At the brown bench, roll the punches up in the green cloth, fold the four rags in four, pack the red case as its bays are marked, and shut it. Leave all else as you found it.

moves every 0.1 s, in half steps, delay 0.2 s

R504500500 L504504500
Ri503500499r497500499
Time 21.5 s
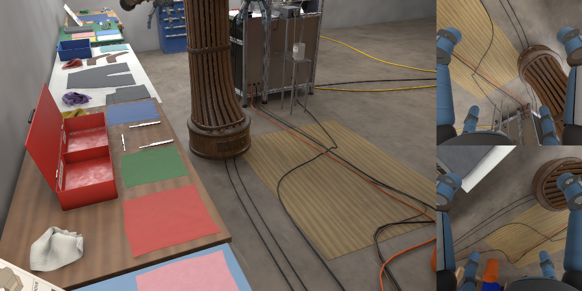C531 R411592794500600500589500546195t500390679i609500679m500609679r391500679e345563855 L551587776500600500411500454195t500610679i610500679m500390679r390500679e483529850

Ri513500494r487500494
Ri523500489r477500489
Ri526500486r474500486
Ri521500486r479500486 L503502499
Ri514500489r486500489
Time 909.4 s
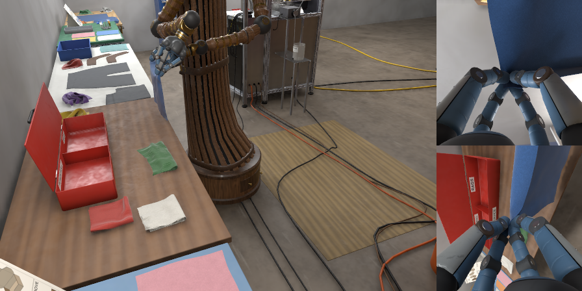C531 R426617629443576470581546463000t500489682i514502681m502508683r489497684e412587737 L407619681410512458537570440007t500514677i512501676m499487676r487499676e562591757

R494510500 L492508499501500498500
R486520497 L484516496501500496500
R482524497 L480520497501500496500
R480524497 L478522496501500496500
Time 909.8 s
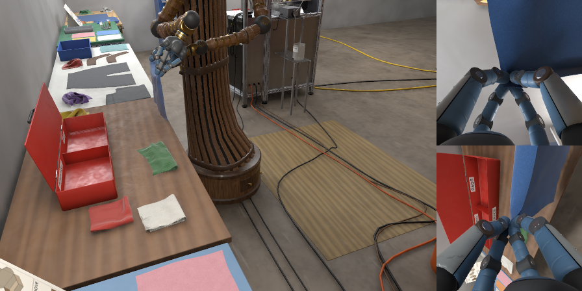C531 R425618629443576470581546463000t500489682i514502681m502508683r489497684e412587737 L407619680410513458538570440007t500514677i512501676m499487676r487499676e561591757

R472524494 L472522494502500494500
R466524489 L466524489503500493500
R462524488 L462524488503498493500t500496498i494499497m501505497r506501497
R462526488 L462524488502498494500t500494497i492499496m501507496r508501496
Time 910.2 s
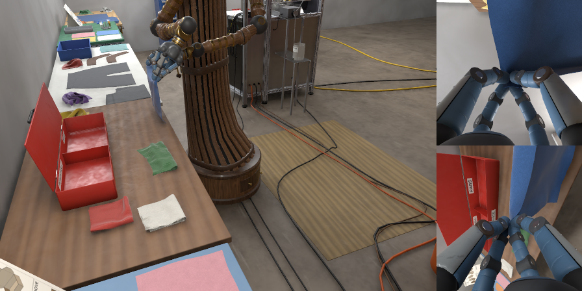C531 R420624627443576470581546463000t500489682i514502681m502508683r489497684e411586739 L401624679410516459540570441007t500514677i512501676m499487676r487499676e555590754

R465526491 L465526491502500494500t500493497i491499495m501509495r510501495
R467526492 L467528492503500493500t500492496i489499494m501511494r511501494
R469528491 L469528491503500493500t500491495i487499492m501513493r513501492
R469528491 L469528491503500493500t500490494i486499492m501514492r515501491
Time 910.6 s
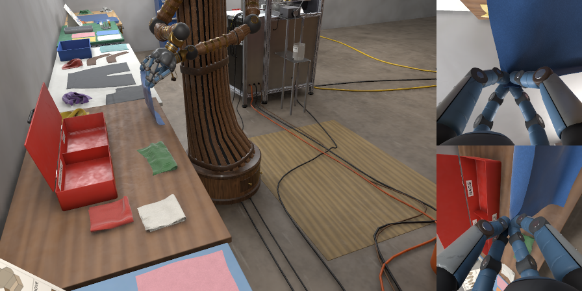C531 R412630624443577470581546463000t500489682i514502681m502508683r489497684e410585740 L393631675411521459543569442006t500513677i511501675m499488675r488499676e545588751

R469528491 L469526491503498493500
R469530491 L471528491503498493500
R471528491 L474528490503500493500
R473526492 L473526492502500494500
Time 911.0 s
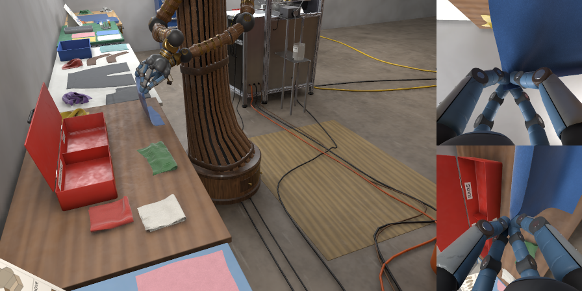C531 R405637622443576470581546463000t500489682i514502681m502508683r489497684e409584741 L386637673413526459547568444004t500512676i510501675m499489675r488499675e535585748

R475526493 L475526493502498494500
R475526493 L475526493502500494500
R476526491 L476524491501500496500
R478526492 L476524491501498496500
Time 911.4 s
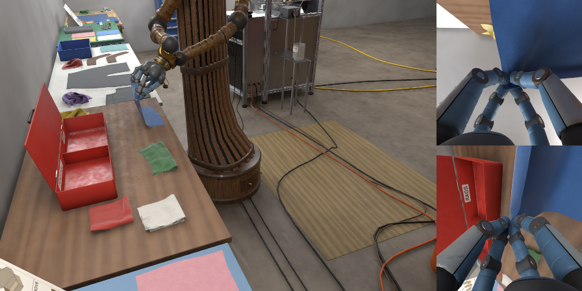C531 R398643619443577470581546463000t500489682i514502681m502508683r489497684e409584740 L380644671414531460550567445004t500512676i510501675m499489675r488499676e524582747

R481524495 L480524497502498494500
R484520496 L484518496502500494500
R486516497 L487516495501500496500t500492496i490499494m501511494r512501494
R489516496 L488516498501500496500t500497498i496499497m501505497r506501497
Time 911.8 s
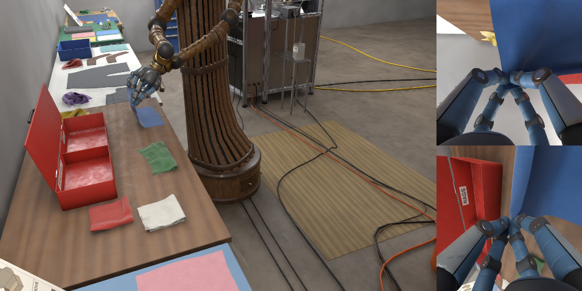C531 R393650617443577470581546463000t500489682i514502681m502508683r489497684e409584739 L374650669415534460552566446004t500512676i510501675m499489675r488499676e512579748

R494510498 L495510502t500498499i497498499m501503499r504501498
L500500500
hold
Lt500496498
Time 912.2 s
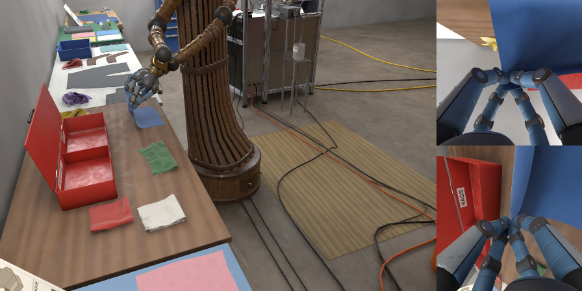C531 R390653616443577470581546463000t500489682i514502681m502508683r489497684e409584739 L371653668416537461553566447006t500513677i511502676m499488676r488499676e504575749

hold
hold
R502498501 L505498504
hold
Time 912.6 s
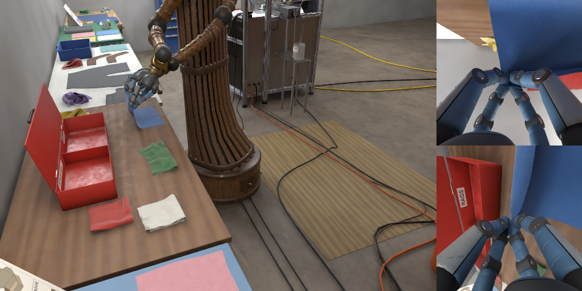C531 R390653616443576470581546463000t500489682i514502681m502508683r489497684e409584739 L371653667416537461554565447006t500513677i511501676m499487676r487499676e504575749

L506496502
hold
hold
hold
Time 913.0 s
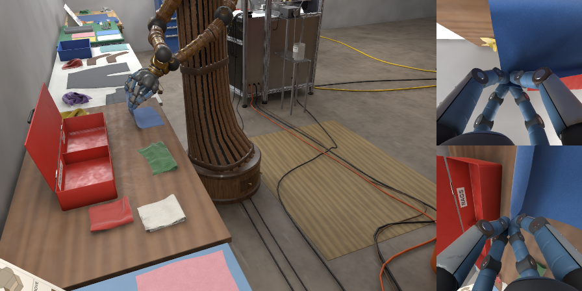C531 R390653616443576470581546463000t500489682i514502681m502508683r489497684e409584739 L372653668416537461554565447006t500513677i511501676m499487676r487499676e505576749

R502498501
R504498501 L503498503
R511504504 L511502506503500499500
R518510509 L520508510504500495500
R524512511 L526510512503500493500
R527512512 L526512512502500494500
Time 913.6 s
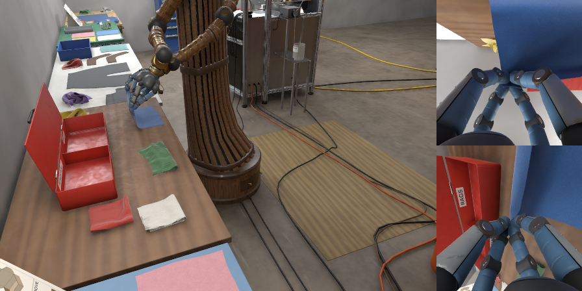C531 R391654617443576470581545463000t500489682i514502681m502508683r489497684e409584739 L373654668416538461554566448006t500513677i511501676m499487676r487499676e506576748

R527514512 L526514512502500494500
R526516512501500498500 L527516514502500494500
R526518512 L525516514503500497500m501505497
R526518512 L525518514503502497500
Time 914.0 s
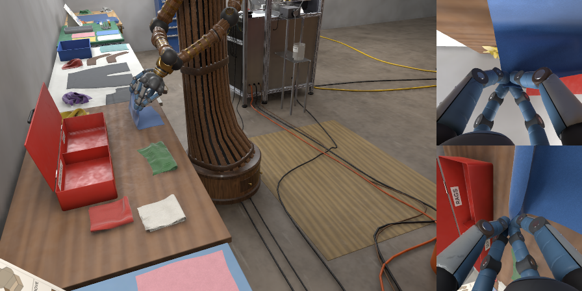C531 R397657619443576469581545463000t500489682i514502681m502508683r489497684e411586740 L378657670418543461558564449006t500513677i511501676m499487677r487499676e513577745

R525516514501500498500 L526516512502502494500
R525516514 L526514510502500494500t500496498i495499497m501506497r506501497
R526518512 L527518514501500496500i496499497m501505497
R526520512501500498500 L524520515501500496500
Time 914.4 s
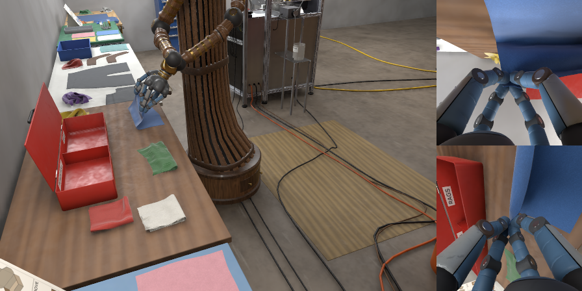C531 R402661621444577470582544463000t500489682i514502681m502508683r489497684e413587741 L383661673420546462559563450006t500513677i511501676m499487676r487499676e519577743

R525522514 L526522512501500496500i496499498
R525522514503500499500 L526520512501500496500
R526522512 L525522514504502495500m501505498
R526522512501500498500 L526520512504500495500
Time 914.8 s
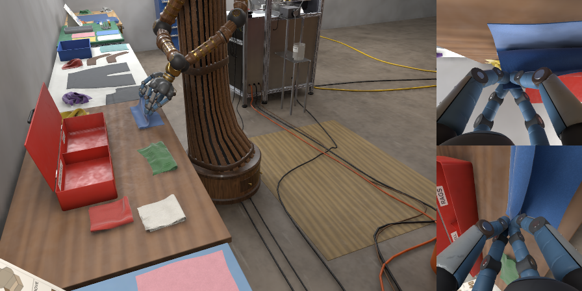C531 R407666624445578470582544464000t500489682i514502681m502508683r489497684e415588742 L389666675421549463561562451006t500513677i512501676m499487676r487499676e523579743

R524522511 L522520510501500496500i495499497m501506497
R520520510501500496500 L521522512501500496500m501505497
R520520510 L520520510502500494500
R518518509501500496500 L518520509
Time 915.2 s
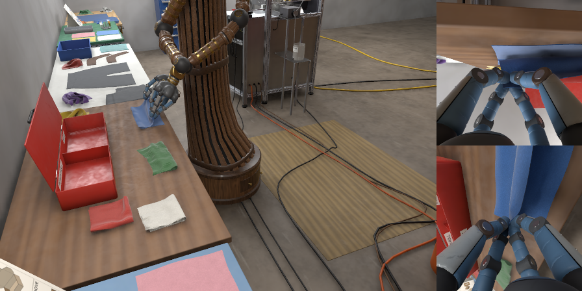C531 R413671626446579471583543464000t500489682i514502681m502508683r489497684e417590742 L394671677423552464563561452006t500513677i512502676m499488676r487499676e527579743

R518518509 L518520509501500496500i496498498
R520520510501500498500 L520520510502500494500
R514514507501500498500 L515510506
hold
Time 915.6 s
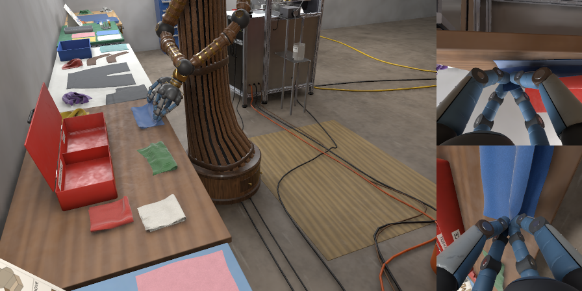C531 R416676628448580472583542464000t500489682i514502681m502508683r489497684e419591742 L398676679424555464565559452006t500513677i511501676m499488676r487499676e529580743

L500500504
hold
hold
hold
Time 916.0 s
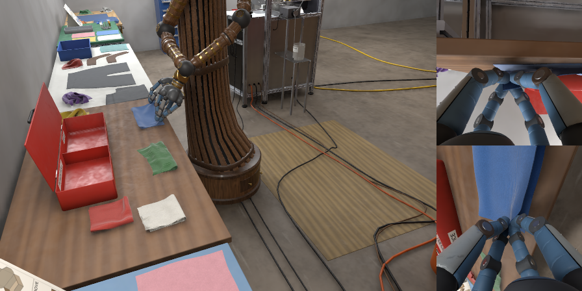C531 R418677628448581472584541464000t500489682i514502681m502508683r489497684e419591742 L399677680425556465566559453006t500513677i511501676m499487676r487499677e529579743

hold
L499500502
hold
hold
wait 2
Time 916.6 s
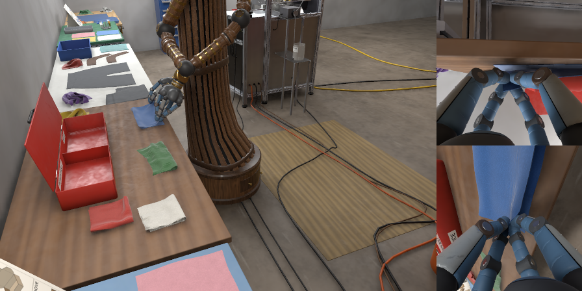C531 R418677628448581472584541464000t500489682i514502681m502508683r489497684e419591742 L399677680425556465566559453006t500513677i511501676m499487676r487499677e529579743

R500498500 L502496501
R498496499t500519489i476498486m498476486r528503485 L500494500t500497498m501504498r505501498
Rt500508493i488498492m498493495r512503492 Lt500498499i498499499m501502499r503501499
R497496501t500505496i492498496m498497495r505503494 L499496502t500499499i499499499r502501499
R497496501t500495499i499498498m498506498r495503497 L499494502t500500499i501499500m501500500r500501500
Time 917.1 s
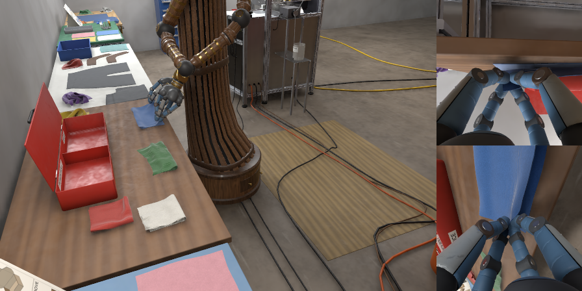C531 R417677628448581472584541464000t500489682i515502681m502508683r489497684e419591742 L398677679425556465566559453006t500513677i512501676m499487676r487499677e529579742

R498496499t500502498i494498498m498505498r500503496 Lt500503501i504499501m501497501r497501501
R498498499t500496497i499498497m499507495r497503494 L499496502t500507501i509499502m500492502r492501502
R498498499t500500497i497499497m499503495r501502494 L500496500t500505501i507499502m500494502r493501501
R498496499t500494497i503499497m499508495r494501495 L500494500t500508501i509499502m500491501r491501501
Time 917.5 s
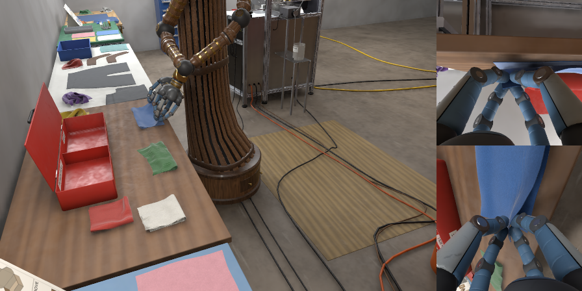C531 R417677627448581472584541464007t500487680i514500680m500513681r486500681e419591741 L398676679425556465566558453011t500516678i515501677m500485677r485499678e529579742

R498496499t500494499m500506500r495500500 L499494502t500503501i503500501m500496501r496500501
Rt500489499i511499499m500508502r491500502 L499494502t500507500i507500500m500493500r493500500
R497498501t500493501i509500501m501506503r493499503 Lt500502500i503500500m500497500r497500500
R497496501t500491502i512500502m500509503r490499503 L500496500t500507500i507500500m500493500r493500500
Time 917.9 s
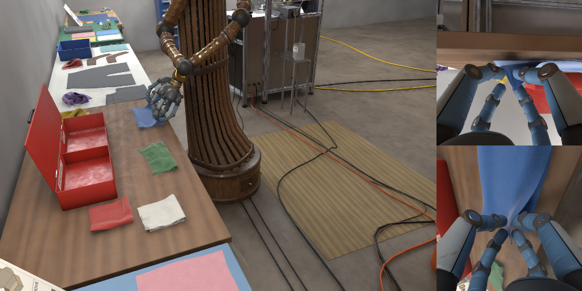C531 R416676627448581472584541464020t500480677i516500677m500520676r481501676e419591741 L398675679425556465566558453026t500523679i523500679m500477679r477500679e529578742

Rt500495502m500506502 L502494501t500502500i503500500m500497500r497500500
R509496504t500496501i506501501m500505501r494500501 L509494505t500505500i505500500m500495500r495500500
R519496507t500498500m500503500 L518496509t500502500i503500500r497500500
R524496511t500498500i502500500m500503500r498500500 L522498510t500503500i503500500m500497500r497500500
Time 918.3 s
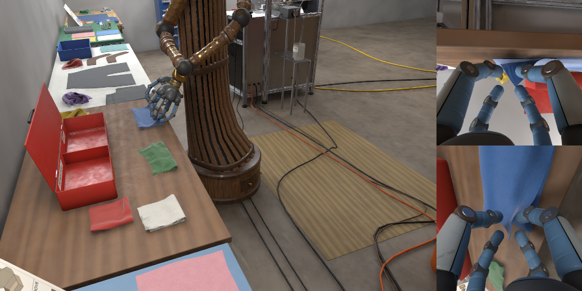C531 R416676627448581472584541464038t500471679i529499679m500528679r472500679e419591741 L398675679425556465566559453038t500529679i529500679m500471679r471500679e529578741

R524496511t500498500i502500500r498500500 L522498508t500502500i503500500m500497500r497500500
R524496509m500502500 L522498510i502500500m500498500
R524498509t500498500i502500500r498500500 L522498510t500502500i502500500m500498500
R524498511t500499500m500501500 L522498510
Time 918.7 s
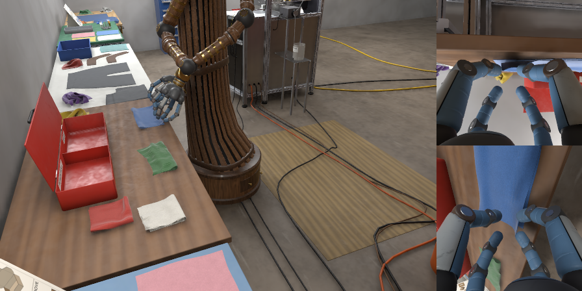C531 R420675629448581472584541464043t500469679i531500679m500531679r469500679e420591742 L402674681425556464566558453045t500532679i532500679m500468679r468500679e535579741

R522494510t500497500i503500500m500503500r497500500 L524496511t500503500i503500500m500497500r497500500
R522484510503502497500t500496500i504500500m500505500r496500500 L539486517501498498500t500504500i504500500m500496500r496500500
R520472510505504491500t500498500i503500500m500503500r497500500 L556476523503496497500t500502500i503500500m500497500r497500500e564478477
R518466509506504489500t500494500i506500500m500506500r493500500 L563472526504496495500t500505500i506500500m500494500r494500500e569472475
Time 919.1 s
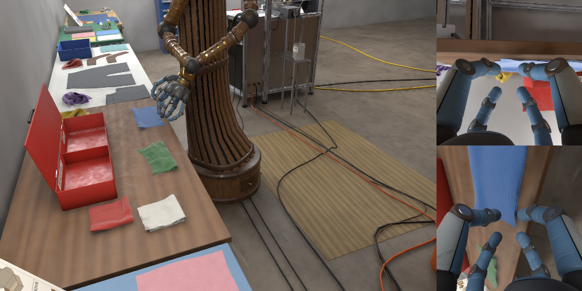C531 R426675630448581472584541464048t500466679i534500679m500533679r466500679e421592742 L408674683425556464566558453050t500535679i535500679m500465679r466500679e541579741

R517468511506504489500m500505500 L560474522502498494500
R511480506i504500500r496500500 L537486516501498496500
hold
L499500504
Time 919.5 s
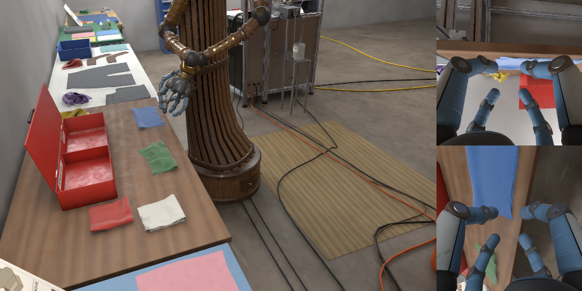C531 R430668632454586477586536463060t500460679i539500679m500539679r460500679e421592743 L420668687428559463570557456060t500540679i540500679m500460679r460500678e557576738

hold
hold
hold
R500498504
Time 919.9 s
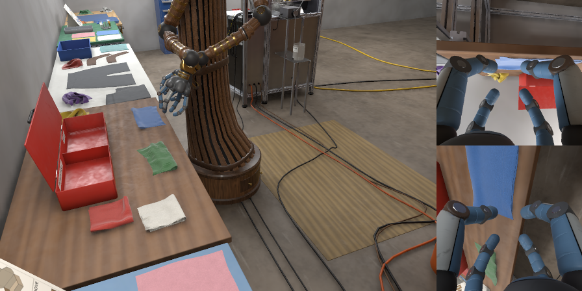C531 R430668632454586477586536464062t500459679i540500679m500541679r459500679e422592743 L421668687429559463570557456062t500541679i541500679m500459679r459500679e559575738

R500498504
hold
hold
R506484507502502494500t500497500i503500500m500503500r497500500 L526486512501498498500t500503500i503500500m500497500r497500500
R511472511504502489500 L549474523502496494500
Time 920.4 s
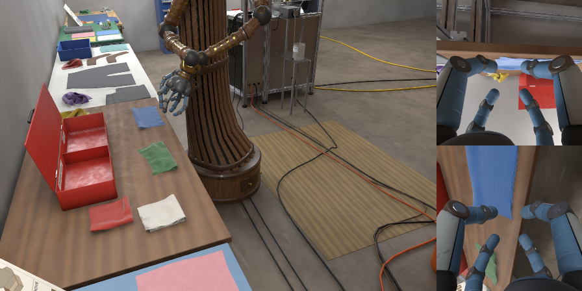C531 R430668632454586477586537464062t500459679i540500679m500541679r459500679e421592743 L421668687429559463570557456062t500541679i541500679m500459679r459500679e559575738

R498472512510492491500t500494500i507500500m500507500r493500500 L557468524504494495500t500506500i505500500m500495500r495500500
R478478509514480492500t500498500i503500500m500503500r497500500 L552470521505494493500t500503500i502500500m500498500r498500500
R465480508516474491500t500494500i507500500m500507500r493500500 L546470519505494493500t500505500i505500500m500495500r495500500
R463482508516472491500t500497500i503500500m500502500r498500500 L542468518505494493500t500502500i503500500m500497500r497500500
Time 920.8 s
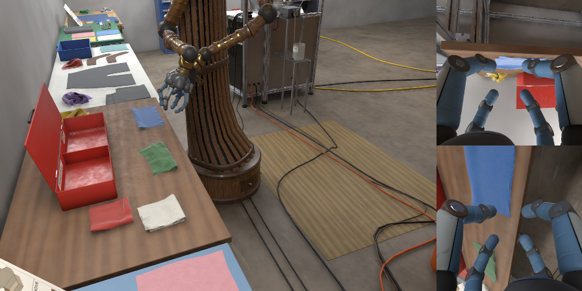C531 R431664634459589480588533466069t500456679i544500679m500544679r456500679e420591744 L429664691431562462572556459068t500544679i544500679m500456679r456500679e568572737

R463482508516472491500t500493500i507500500m500507500r493500500 L544470519505494493500t500504500i505500500m500495500r495500500e539468487
R465480508514472490500t500498500i502500500m500502500r498500500 L545468521505492493500t500502500i503500500m500497500r497500500e538468489
R467480509514472490500t500493500i507500500m500507500r493500500 L548468520505492493500t500504500i504500500m500496500r496500500e537470492
R467482509516474491500t500498500i502500500m500503500r497500500 L548468520503492493500e537470492
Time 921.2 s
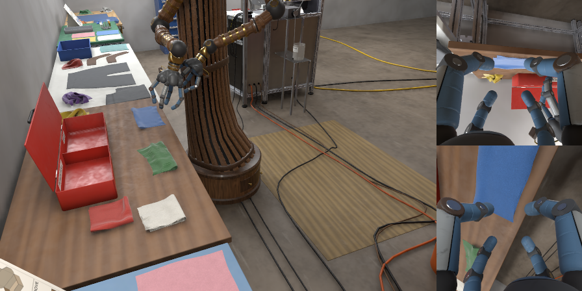C531 R423661635468593484595530489080t500450679i550500679m500549679r451500679e410584744 L439658694436566461577553465077t500549679i549500679m500451679r452500679e578566735

R467482509516474491500t500493500i507500500m500507500r493500500 L546468519503494493500t500504500i504500500m500496500r496500500
R467482507514472490500t500498500i502500500m500502500r498500500 L544470519505494493500i502500500m500498500
R469490510511470493500t500495500i506500500m500506500r494500500e474472501 L536476513504494495500t500503500i503500500m500497500r497500500
R472498513508468495500t500498500i503500500m500502500r498500500e494490515 L526484510503494497500r498500500
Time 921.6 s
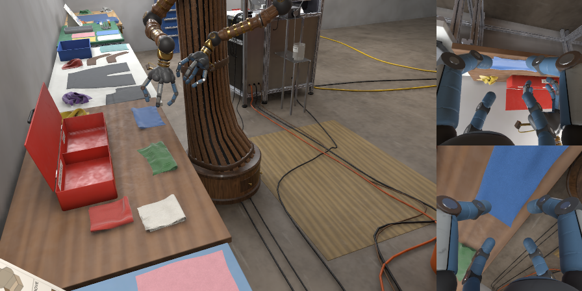C531 R417657637478597490596524512091t500445679i555500679m500555679r445500679e400575742 L450651698442570459581550470086t500553679i553500679m500447679r448500679e586561734

R477500517507468494500t500496500i505500500m500504500r496500500e505498521 L522486508503494497500i502500500m500498500r498500500
R477500515504468495500t500498500i502500500e507500522 L522484508501494496500t500502500i502500500m500498500r498500500
R477502515504468495500t500497500i503500500m500504500r496500500e508502518 L521486508501496496500t500501500
R475502514507468494500e506502513 L521486506503496497500t500502500i502500500m500498500r498500500
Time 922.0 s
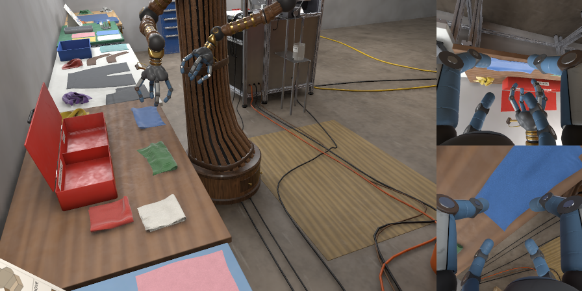C531 R411656639485599492591517537100t500440679i560500679m500559679r441500679e397571745 L456647700446573459584549476091t500556679i555500679m500445679r445500679e591557734

R475502514507468494500t500497500i503500500m500503500r497500500e493490506 L522486504503494497500t500501500r499500500
R475502514506468496500e492488505 L521486506503494497500t500501500r499500500
R475502514506466496500t500498500i503500500m500502500r498500500e500498506 L521486508501494496500t500501500i501500500m500499500r499500500
R480500514505466493500t500498500i503500500m500503500r497500500e504502506 L522486508501494496500i502500500m500498500r498500500
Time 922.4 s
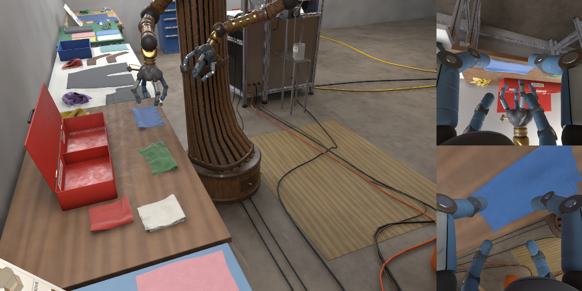C531 R406657641490599493582512556106t500438679i562500679m500563679r437500679e398571748 L461644701449575458586547479095t500557679i557500679m500443679r443500679e595554734

R477500515504468495500t500498500e495494502 L522486508503496497500t500501500
R477502515506468496500t500498500i502500500m500503500r497500500e490490498 L523486507503496497500t500502500
R478502513506468496500t500498500e484484492 L521486506501494496500r499500500
R478502513506470496500m500501500e478476490 L519486505501494496500t500501500
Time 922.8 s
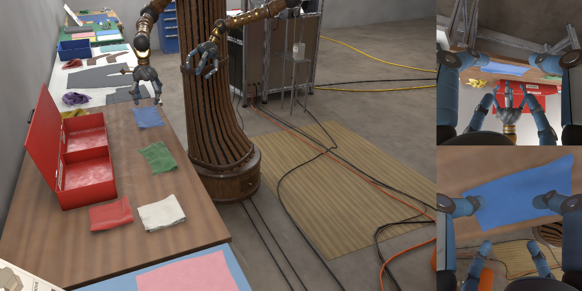C531 R401657645496600496563506578111t500435679i566500679m500566679r434500679e397569750 L466641703453577458588545484097t500558679i559500679m500441679r441500679e598552735

R486500510503482497500i501500500e484484492 L511490504
R494498504501494498500e495496496
L501500503
hold
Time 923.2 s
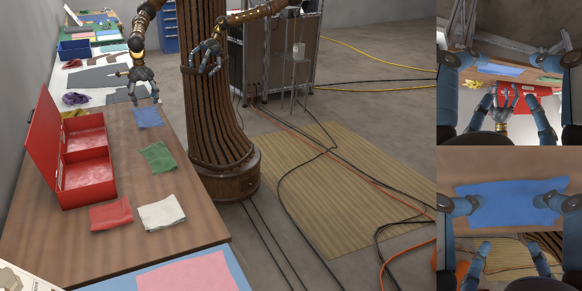C531 R397658647500600500546500589114t500433679i567500679m500567679r433500679e394565749 L470639703456579457589544488099t500560679i559500679m500441679r441500679e600550735

hold
hold
R504522506500498500500t500502500i497500500m500497500r503500500
R507544509500496500500t500505499i492500499m500492499r508500499
R507554511t500504500i496500500m500496500r504500500
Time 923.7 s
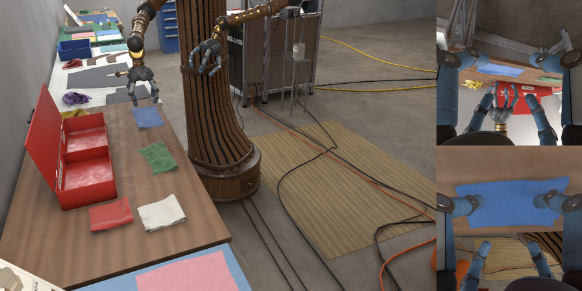C531 R397658647500600500545500589114t500433679i567500679m500567679r433500679e394565749 L470639703456579457589544488099t500560679i559500679m500441679r441500679e600550735

R505552510500496500500t500504499i495500499m500495499r505500499
R507550511t500501500i499500500m500499500r501500500
R507548511499496502500t500502500i496500500m500496500r504500500
R504536508t500506500i491500499m500490499r510500499e514516497
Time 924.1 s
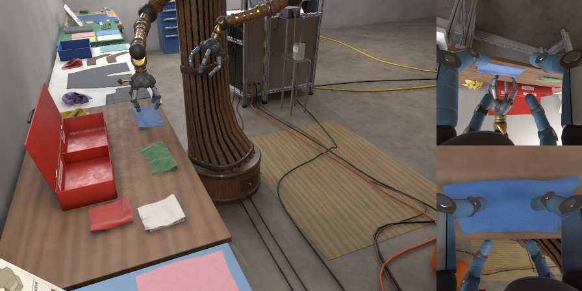C531 R398669649500600500543500590105t500437678i561500678m500562679r438500679e396568748 L470639703456579457589543488099t500560679i559500679m500441679r441500679e600550735

R500524504t500500501i499500500m500499500r501500500
R501518503498500499500t500499501i503500501m500503501r497500501
R499516502m500506501
R499512502r497500500
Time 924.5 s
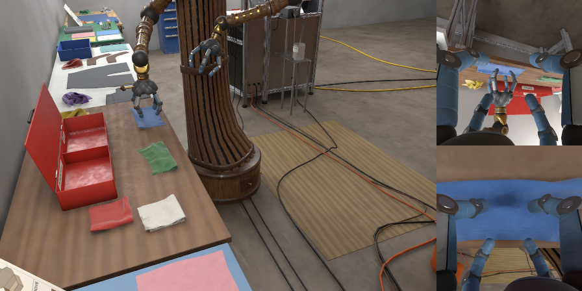C531 R399678650500600500541500591094t500441678i555500678m500555678r445500678e398571748 L470639703456579457589543488099t500560679i559500679m500441679r441500679e600550735

R499508502
R502504501i501500500
R502504501
R499502502
